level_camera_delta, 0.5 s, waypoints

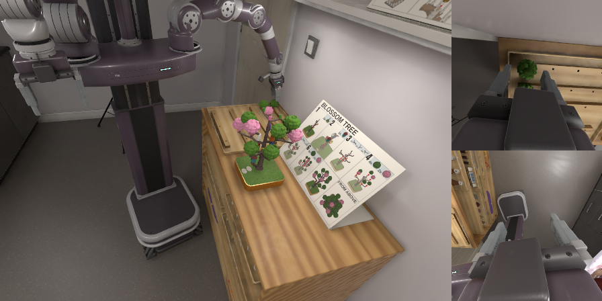R -396 314 521, 0 100 0, -87 0 -50, 94. L 331 612 1238, 22 98 3, 16 0 -99, 64. Base. Camera 701, 4 65 76, 100 -6 0

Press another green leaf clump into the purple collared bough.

R500500500 L500514497 B500501500
